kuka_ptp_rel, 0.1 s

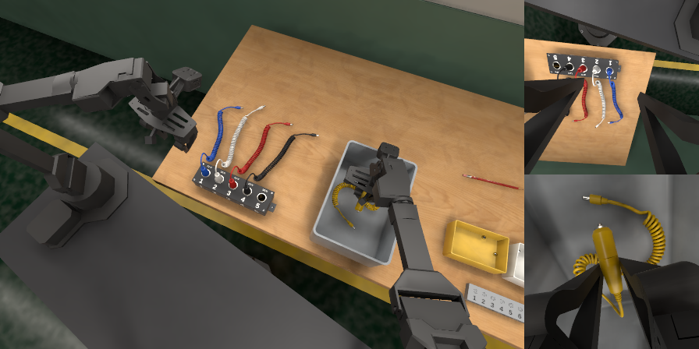R joints 30 37 72 0 72 20, 501 -213 64, 0 0 -100, -18 98 0, 19. L joints 48 -5 91 3 95 49, 276 220 282, -5 -2 -100, -3 100 -2, 66. Camera 145 -146 849, 29 25 -92, 58 -81 -4

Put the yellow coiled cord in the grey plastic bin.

R: PTP_REL {A1 0.00, A2 0.81, A3 0.26, A4 0.04, A5 -1.05, A6 -0.07}
R: GRIP(9.3)
